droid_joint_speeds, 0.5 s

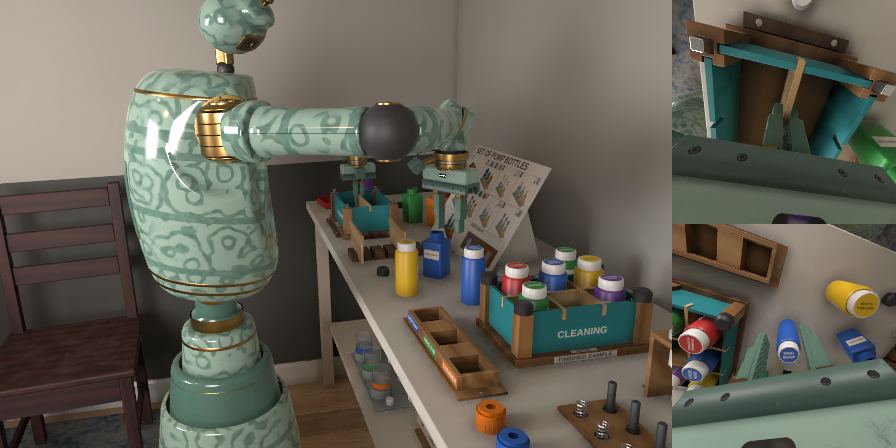R joints 99 44 -95 99 124 -105 58, 498 -215 991, -1 0 -100, -50 87 0, 40. L joints 66 71 -70 76 110 -92 -59, 466 534 878, 1 0 -100, 100 0 1, 5. Torso joints 327. Base. Camera 79 -1315 1325, 16 95 -27, 98 -17 -4

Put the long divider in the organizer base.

[0.00, 0.00, 0.00, 0.00, 0.00, 0.00, 0.00, 0.63, 0.00, -0.01, 0.00, -0.01, 0.00, 0.00, 0.00, 0.79, 0.000, 0.000, 0.000, 0.000]
